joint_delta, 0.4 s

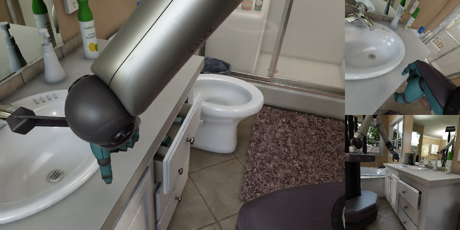R joints -47 27 31 118 107 -52 -49, 283 364 297, 2 5 -100, 100 -3 1, 37, tips 15 10 124, 15 82 125, 6 43 74, -10 40 66, -21 39 60. Torso joints 473. Camera -94 297 693, 78 -10 -62, -12 -99 1

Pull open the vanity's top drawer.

R615461403642219663737485t500509500i500490500m500500500r500500500l500500500
